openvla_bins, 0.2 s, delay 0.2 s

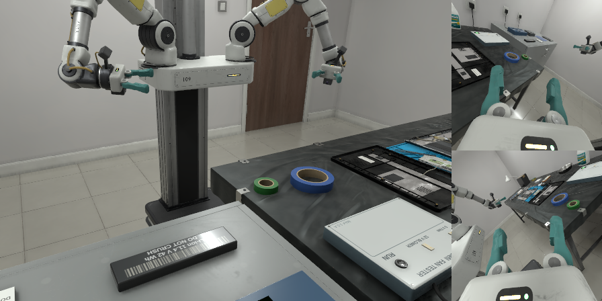R -215 -192 923, 99 7 9, 2 66 -75, 72. L 361 -263 1206, -41 41 -82, -91 -26 33, 72. Camera 427, 2 -92 -39

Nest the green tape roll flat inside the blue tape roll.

127 142 134 128 128 128 255 127 142 134 128 128 128 255
